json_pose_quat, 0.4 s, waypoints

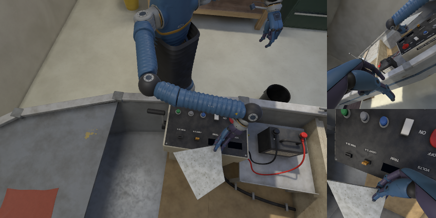R 918 -416 166, 25 -94 -25, -14 22 -96, 2, tips 16 35 145, 22 53 143, 6 51 142, -11 52 137. L 641 164 280, 16 -7 -98, -89 41 -17, 24, tips 16 -14 144, 15 -72 142, 6 -34 81, -9 -32 70. Camera 919 -710 1022, -34 23 -91, 59 81 -2
{"right": {"position": [0.918, -0.416, 0.166], "rotation": [0.054, -0.132, 0.780, -0.609], "gripper": 0.002, "thumb": [0.016, 0.035, 0.145], "index": [0.022, 0.053, 0.143], "middle": [0.006, 0.051, 0.142], "ring": [-0.011, 0.052, 0.137]}, "left": {"position": [0.641, 0.164, 0.280], "rotation": [0.048, -0.536, 0.839, -0.073], "gripper": 0.024, "thumb": [0.016, -0.014, 0.144], "index": [0.015, -0.072, 0.142], "middle": [0.006, -0.034, 0.081], "ring": [-0.009, -0.032, 0.070]}}

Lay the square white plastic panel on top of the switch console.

{"right": {"position": [0.942, -0.317, 0.162], "rotation": [0.041, -0.113, 0.782, -0.611], "gripper": 0.000, "thumb": [0.017, 0.055, 0.141], "index": [0.019, 0.035, 0.135], "middle": [0.006, 0.043, 0.138], "ring": [-0.010, 0.051, 0.136]}, "left": {"position": [0.641, 0.165, 0.279], "gripper": 0.025, "thumb": [0.015, -0.011, 0.144], "ring": [-0.009, -0.031, 0.070]}}
